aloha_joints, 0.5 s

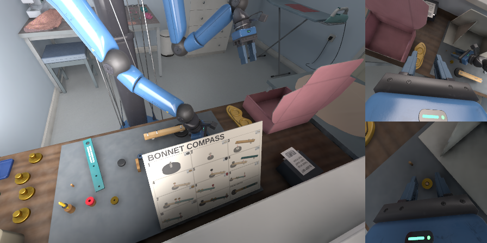R joints -35 28 43 12 -37 160, 567 156 36, 39 42 -82, 74 -67 0, 44. L joints 40 4 135 25 -107 154, 444 408 346, 61 0 -79, 0 -100 0, 45. Torso joints 752. Base. Camera 855 -206 689, -54 38 -75, 53 85 4
[0.703, 0.068, 2.359, 0.428, -1.865, 2.684, 0.47, -0.606, 0.480, 0.748, 0.213, -0.640, 2.784, 0.47, 0.752, 0.000, 0.000, 0.000]

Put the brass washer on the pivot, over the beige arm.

[0.703, 0.068, 2.357, 0.428, -1.864, 2.684, 0.47, -0.606, 0.484, 0.734, 0.215, -0.632, 2.782, 0.21, 0.752, 0.000, 0.000, 0.000]
